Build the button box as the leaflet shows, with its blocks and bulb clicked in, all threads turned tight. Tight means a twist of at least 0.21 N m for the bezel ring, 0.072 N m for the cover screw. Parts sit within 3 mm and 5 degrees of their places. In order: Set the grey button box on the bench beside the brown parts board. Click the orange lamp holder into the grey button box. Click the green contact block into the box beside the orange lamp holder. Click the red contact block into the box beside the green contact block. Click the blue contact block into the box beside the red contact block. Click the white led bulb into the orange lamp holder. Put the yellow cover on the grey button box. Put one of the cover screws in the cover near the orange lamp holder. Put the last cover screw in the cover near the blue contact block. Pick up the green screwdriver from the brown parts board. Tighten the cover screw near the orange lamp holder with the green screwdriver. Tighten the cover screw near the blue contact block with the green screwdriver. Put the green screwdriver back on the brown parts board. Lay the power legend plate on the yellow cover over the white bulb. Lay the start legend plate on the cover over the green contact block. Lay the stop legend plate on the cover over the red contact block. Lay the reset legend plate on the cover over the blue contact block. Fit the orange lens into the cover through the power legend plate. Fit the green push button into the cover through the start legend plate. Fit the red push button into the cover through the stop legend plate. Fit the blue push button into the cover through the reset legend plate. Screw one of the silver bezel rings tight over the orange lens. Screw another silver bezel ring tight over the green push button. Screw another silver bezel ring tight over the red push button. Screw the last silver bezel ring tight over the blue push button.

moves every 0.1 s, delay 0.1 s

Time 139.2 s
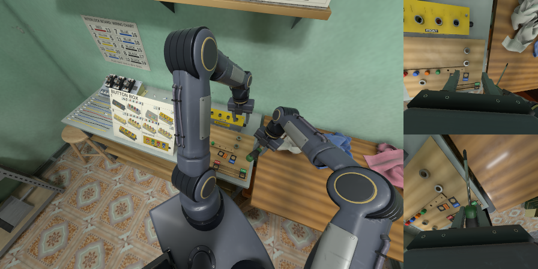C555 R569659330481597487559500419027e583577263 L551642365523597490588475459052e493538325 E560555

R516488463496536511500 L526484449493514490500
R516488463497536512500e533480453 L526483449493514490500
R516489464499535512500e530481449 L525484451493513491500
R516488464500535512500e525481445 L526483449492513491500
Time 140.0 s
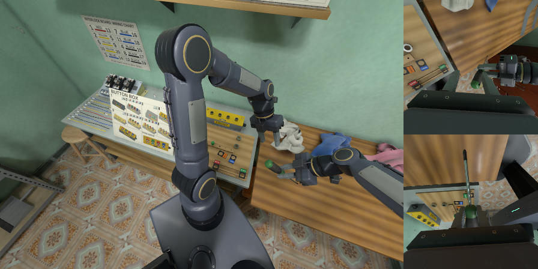C555 R583650302451584521462500408027e605559223 L573629325538583460557445439052e491536321 E560555

R520488468507533509500 L522485453491512493500
R520489469507532508500 L520485457492511494500
R516491475506525505500 L515489468494508496500
R511494482505518503500 L510492478496506497500
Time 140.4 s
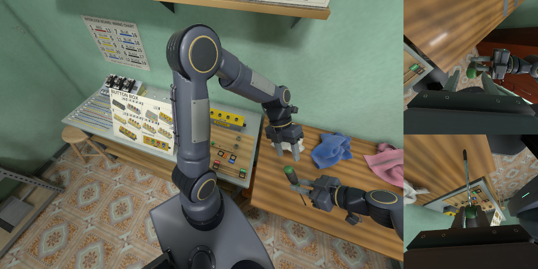C555 R591645289457574551423500436027e604553199 L582623306537574444541433438052e495537324 E560555

R505496491503509502500 L504496489497503498500
R501498497501503501500
hold
hold
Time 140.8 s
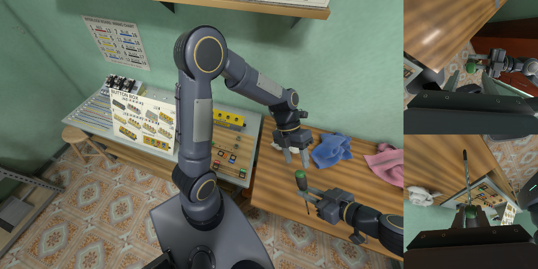C555 R594644284464571561414500450027e602551190 L585621300536571439536429439052e498538325 E560555

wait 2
R499500500
L499500501
hold
R499499500
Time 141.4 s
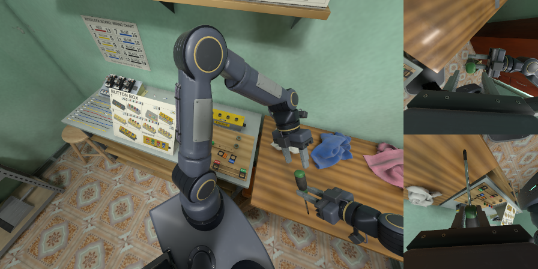C555 R594644284464571561414500449027e602551190 L585621300536571439536429439052e498538325 E560555

L499499499
hold
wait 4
L502507493
L506514487
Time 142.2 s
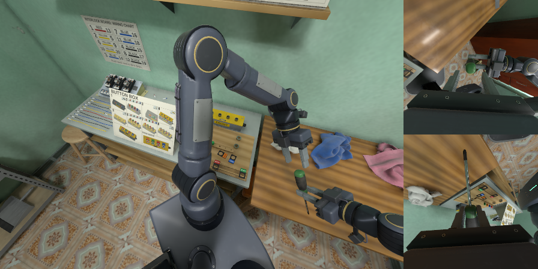C555 R594644285464571561414500449027e602551190 L585621300536571439536429439052e498538325 E560555

L510521481
L512523478
L512525477
L512525477
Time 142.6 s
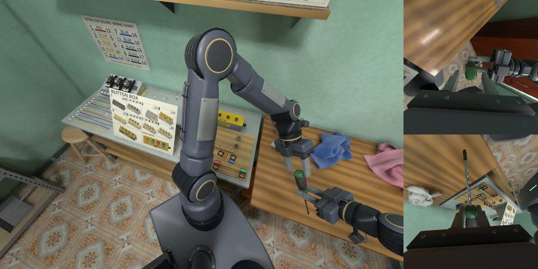C555 R594644285464571561414500449027e602551190 L588629294536571439536429439052e505540328 E560555

L510522481
L507516485
L503508491
L501502497
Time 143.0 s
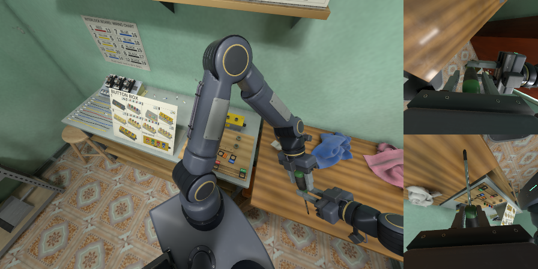C555 R594644285464571561414500449027e602551190 L593638286535571439536429439052e514545331 E560555

hold
L499499500500500500460
L499499500500500500460
L499499499500500500460
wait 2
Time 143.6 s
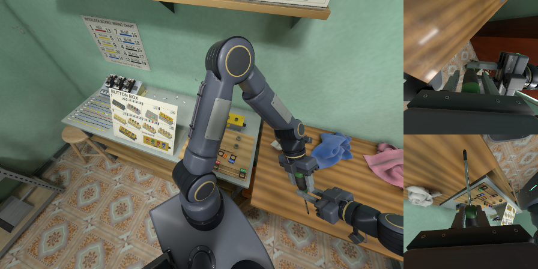C555 R594644285464571561414500449027e602551190 L593639285536571439536429439052e515545331 E560555

L499500500500500499462
hold
hold
hold
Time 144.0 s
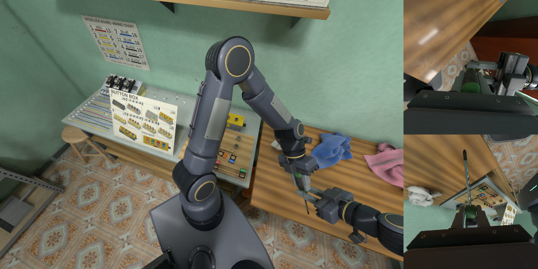C555 R594644285465571561414500449027e602551191 L593639285536570439535429439029e515545332 E560555

hold
hold
hold
R499499499500500500519
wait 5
R500497498
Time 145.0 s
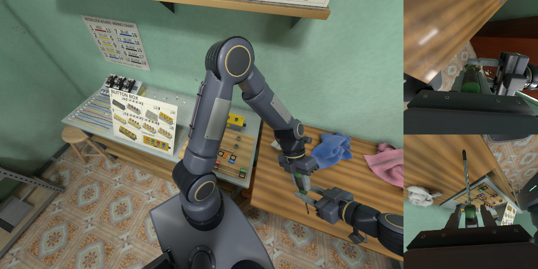C555 R594644285464571561414500449046e602551190 L593639285536570439535429439029e515545332 E560555

R502493494
R506486488
R509479482e486491481
R512477478e484490479 L497499504501497502500
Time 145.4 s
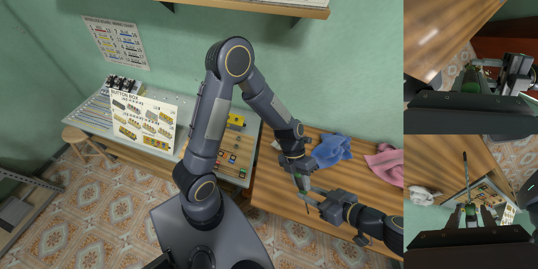C555 R595642283465571561414500449046e600549188 L593639285536570439535429439029e515545332 E560555

R513478475 L492499512501492506500
R511484478 L484499525501485513500
R508492483 L476499539500478519500
R505498489 L470499550498471524500
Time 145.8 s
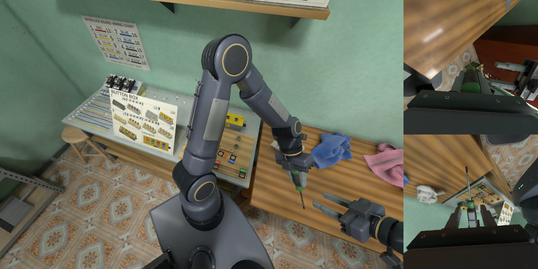C555 R600633273465571561414500449046e593545180 L590639290536574444548433443029e512542329 E560555

L465499556495467527500
L464498558493464527500
L463498559492462525500
R499499500 L463497560494461524500
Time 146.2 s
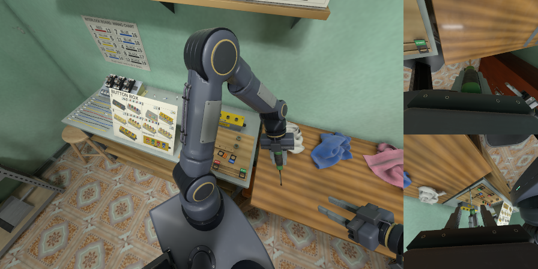C555 R602632270464571561414500449046e592545179 L578639312530583454587456477029e503538324 E560555

L463498559497461522500
L463498560498460522500
L463498560497459522500
L464498559496459521500
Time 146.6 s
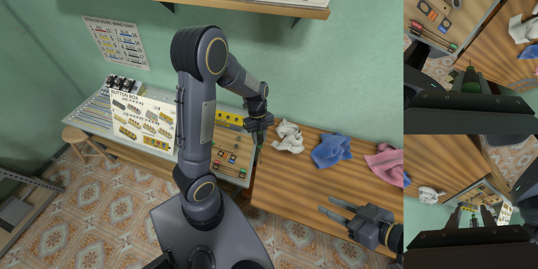C555 R602632270464571561414500449046e592545179 L564638334527589462595482526029e498536322 E560555

L464499559497459519500
L464498559499458517500
L464498559501457515500
L463498559502456515500
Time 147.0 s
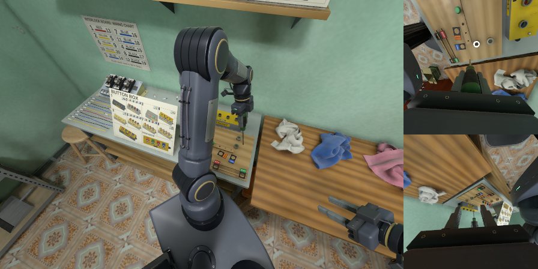C555 R602632270464571561414500449046e592545179 L550637358520594472566509575029e500537324 E560555

L463497559501457515500
L463497559500456513500
L464497558501456511500
L464497558503456509500
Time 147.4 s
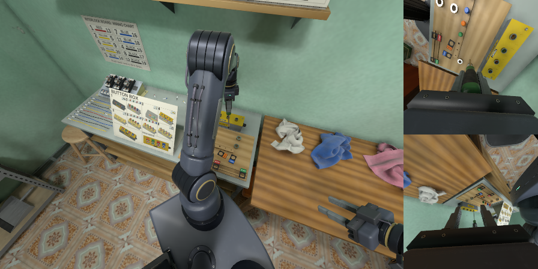C555 R602632270464571561414500449046e592545179 L535636383513598483507516598029e505541329 E560555

L465497558505456508500
L465497556506457508500
L467497552505460508500
L474498541504469507500
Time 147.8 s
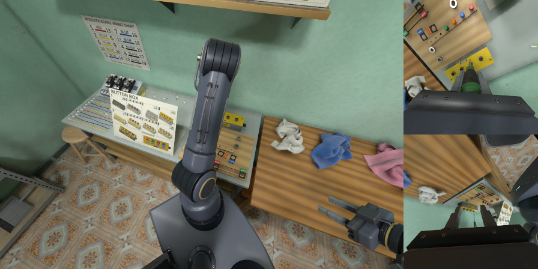C555 R602632270465571561414500449046e592545179 L520636407508599494445510583029e511550339 E560555

L482498529502478505500
L490498515501487502500
L495498506501494501500
hold
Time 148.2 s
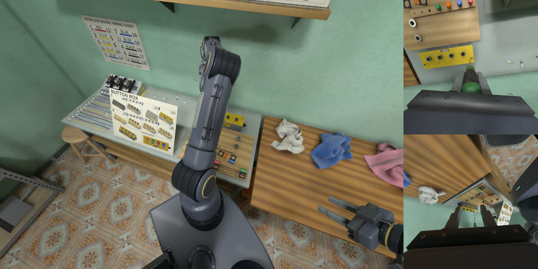C555 R602632270465571561414500449046e592545178 L511635423501600499416501555029e513559347 E560555

hold
L500499498
hold
hold
R500500498 L500498498
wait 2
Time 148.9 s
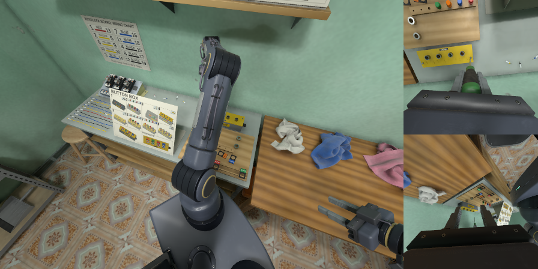C555 R602632270464571561414500449046e592545179 L510635423500600500415500553029e513559347 E560555

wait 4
L500507499501500500500
L500515499502500501500
L500519499502500501500
L499517499
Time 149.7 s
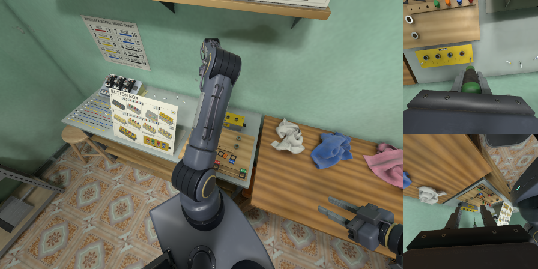C555 R602632270464571561414500449046e592545179 L510638423500600501415499553029e514559347 E560555

L499512499
L499507498
L500504498
L500503498
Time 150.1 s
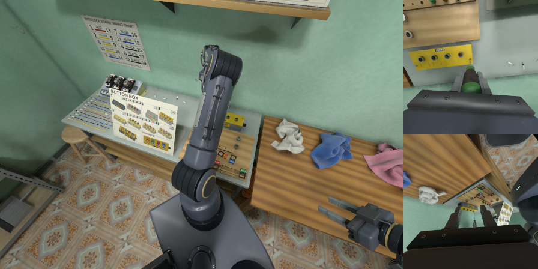C555 R602632270464571561414500449046e592545179 L510644424499600502415498553029e515561348 E560555

L500502499
hold
hold
hold
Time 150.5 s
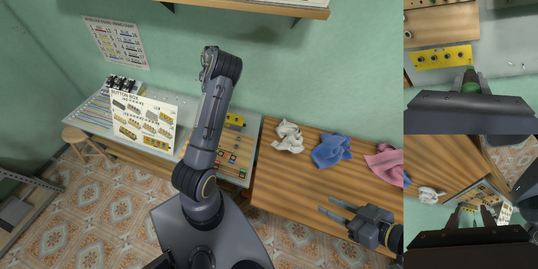C555 R602633270464571561414500449046e592545179 L510644424499600502415498553029e515561348 E560555

L500502499500523500500
L500502499500547500500
L499502499500560499500
L499502499500561499500
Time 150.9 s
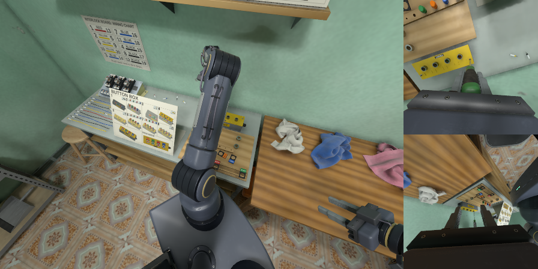C555 R602633270464571561414500449046e592545179 L510644424499600502435498576029e513560348 E560555

L500503498500560499500
L500503498500561500500
L500503499500561500500
L500503499499561500500
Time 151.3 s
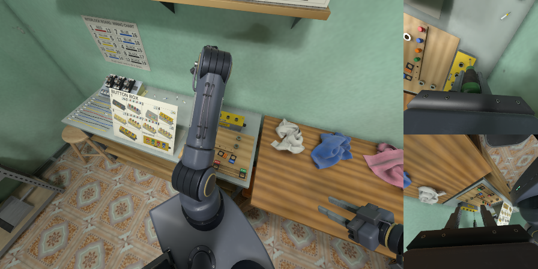C555 R602632270464571561414500449046e592545179 L510644424501600502513498599029e507559349 E560555

L499503499499561499500
L499503498500561499500
L499503498500561499500
L500503498500561500500
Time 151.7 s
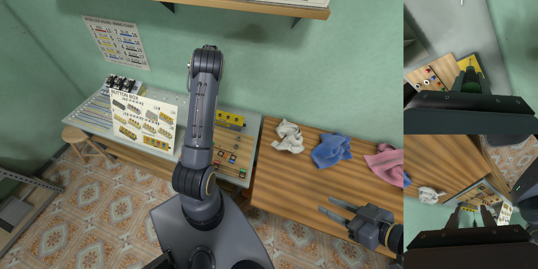C555 R602633270464571561414500449046e592545179 L510644424503600500583498556029e502559350 E560555

L500503499499561500500
L500503498500560500500
L499503498500560500500
L499503498500561500500
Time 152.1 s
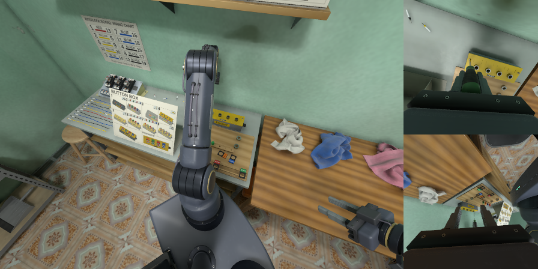C555 R602633270464571561414500449046e592545179 L510644424501600498597498475029e499560351 E560555

L499503499499560500500
L499503499499560500500
L499503499500560500500
L499503498500561500500
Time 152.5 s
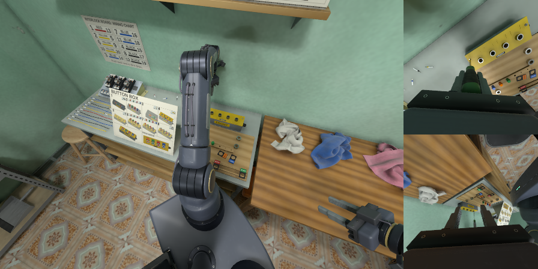C555 R602632270464571561414500449046e592545179 L510644424500600498545498411029e495561352 E560555

L499503499500561500500
L499503499499561500500
L499503499499560500500
L499503499500560500500
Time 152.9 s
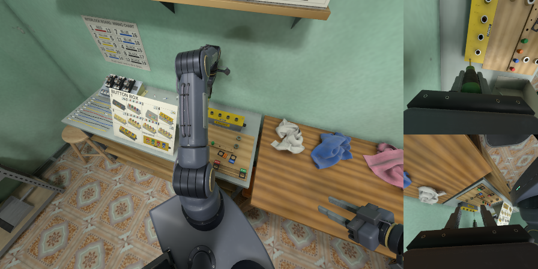C555 R602632270464571561414500449046e592545179 L510644424498600499462498408029e492561352 E560555

L499503499500560499500
L499503499500556500500
L499503499500538500500
L499503499500516500500
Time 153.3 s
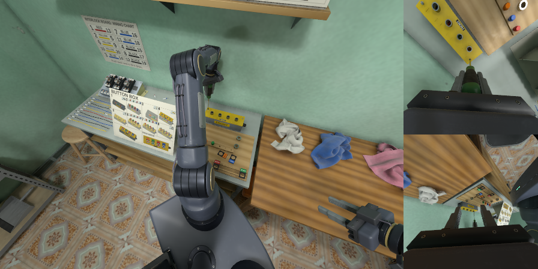C555 R602632270464571561414500449046e592545179 L510644424497600501407498465029e489562352 E560555

hold
hold
L499498499
L499494499500496500500
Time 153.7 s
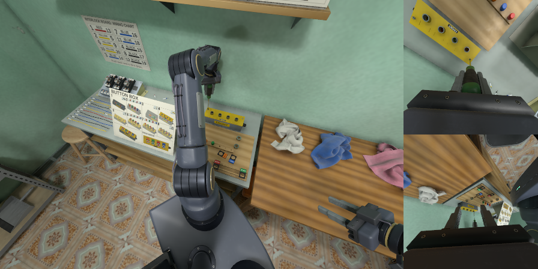C555 R602632270464571561414500449046e592545179 L510644424498600501402498478029e488562352 E560555

L499494499500477500500
L499495498500455500500
L500498498500442500500
L500498499500440500500
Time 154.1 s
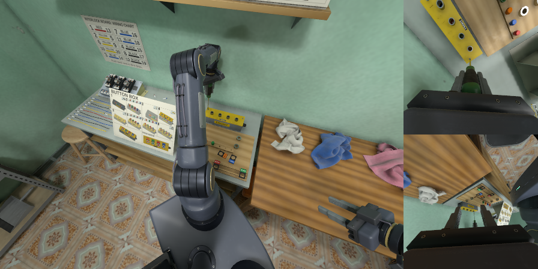C555 R602632270464571561414500449046e592545179 L510643423498600500420498440029e489561352 E560555

L500499499500441500500
L500499498500439500500
L500499498500440500500
L499498499500440500500
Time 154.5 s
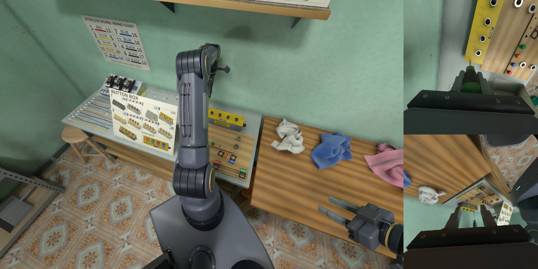C555 R602632270464571561414500449046e592545179 L510643423499600498482498402029e493561352 E560555

L500498499500441500500e505500500
L500499499500439501500
L500499498500440501500
L500499499500440500500
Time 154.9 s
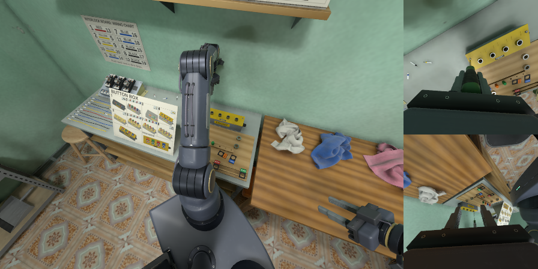C555 R602632270464571561414500449046e592545179 L510643423500600497571498430029e496561351 E560555

L499498499500441500500
L499499499500439500500
L500499498501440500500
L500499499501440500500
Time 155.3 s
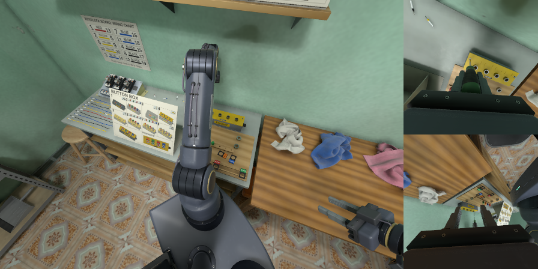C555 R602632270464571561414500449046e592545179 L510643423502600498600498507029e499560351 E560555

L500498499500440500500
L499499499500440500500
L499499499500441500500
L500498499500440500500
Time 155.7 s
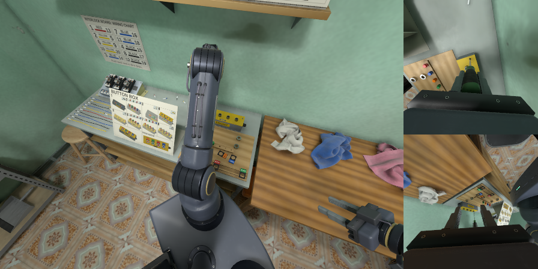C555 R602632270464571561414500449046e592545179 L510643423502600500568498573029e503559349 E560555

L500498499500439500500
L499500499501444500500
L499504498501464500500
L500507498500489500500
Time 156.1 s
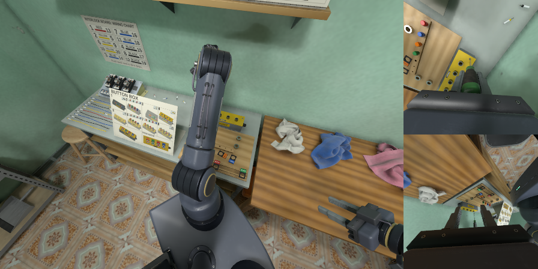C555 R602632270464571561414500449046e592545179 L510643424501600503484498599029e508558348 E560555

L499505499500521500500
L500503499500546500500
L500503499500559500500
L500503499500561500500
